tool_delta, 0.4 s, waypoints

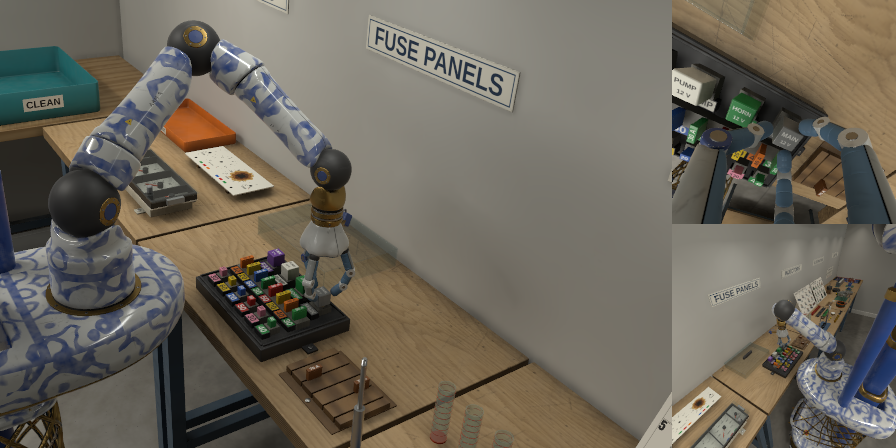R 22 795 1202, -2 100 -2, 56 -1 -83, 36, tips 0 -23 145, 24 14 146, -24 14 145. Base. Camera 874, 3 48 88, 100 -7 0

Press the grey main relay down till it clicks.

R500503483501503499506t500495501i502501501m499500501 B500500500
